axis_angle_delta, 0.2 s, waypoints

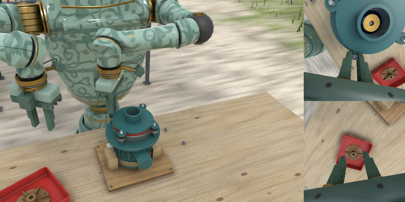R 458 -254 241, -1 0 -100, 61 79 -1, 36. L 405 -54 202, 1 0 -100, 82 -57 1, 12. Base. Camera 1072 -221 720, -74 34 -58, 39 92 4

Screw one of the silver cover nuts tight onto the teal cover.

right position: 0.0 0.0 0.0; rotation: -0.03 -1.00 -0.08 0.1
left position: 0.1 0.0 0.0; rotation: 0.01 -0.01 -1.00 28.5; gripper: 0.0
base: 0.0 0.0 0.0
